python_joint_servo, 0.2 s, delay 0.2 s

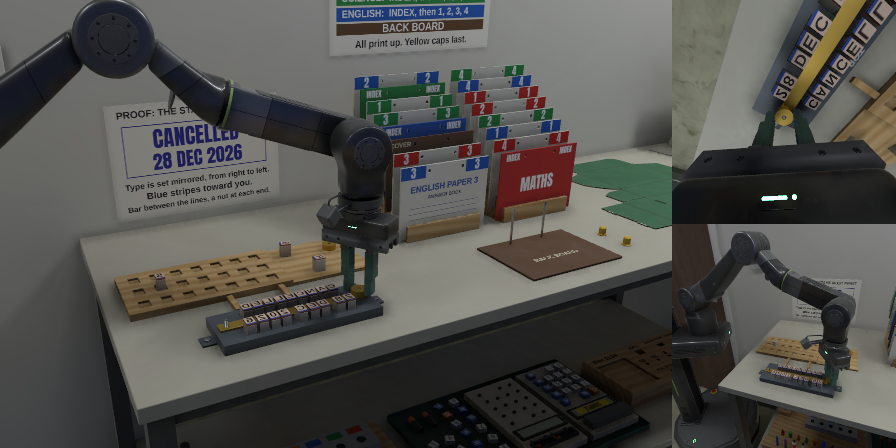R joints 33 67 41 0 72 135, 613 -443 887, 0 0 -100, -19 98 0, 26. Torso joints 481. Base. Camera -112 -1001 1343, 72 60 -36, 64 -77 0
arm.servo_j([0.583, 1.178, 0.710, 0.000, 1.256, 2.365])
arm.gripper.move(0.026)
torso.move(0.481)
base.move(0.000, 0.000, 0.000)

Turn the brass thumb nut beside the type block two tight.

arm.servo_j([0.585, 1.176, 0.715, 0.002, 1.248, 2.536])
arm.gripper.move(0.000)
